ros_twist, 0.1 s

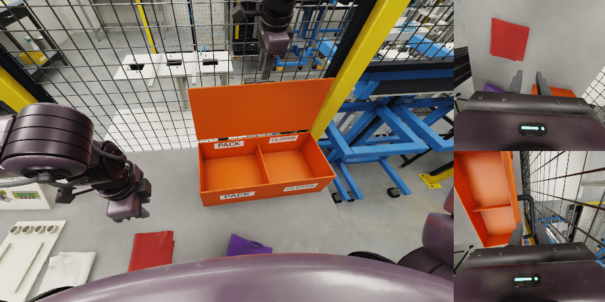R 608 -161 373, 18 0 -98, 98 4 18, 27. L 301 194 185, -1 0 -100, 99 14 -1, 28. Base. Head -6 53. Camera 130 -6 628, 60 -6 -80, -10 -100 0

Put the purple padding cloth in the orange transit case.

right_twist: {linear: {x: -0.165, y: -0.030, z: 0.020}, angular: {x: -0.05, y: -0.05, z: 0.00}}
right_gripper: {position: 0.027}
left_twist: {linear: {x: 0.000, y: 0.000, z: 0.000}, angular: {x: 0.00, y: 0.00, z: 0.00}}
left_gripper: {position: 0.028}
cmd_vel: {linear: {x: 0.000, y: 0.000}, angular: {z: 0.00}}
head: {pan: 0.00, tilt: 0.00}
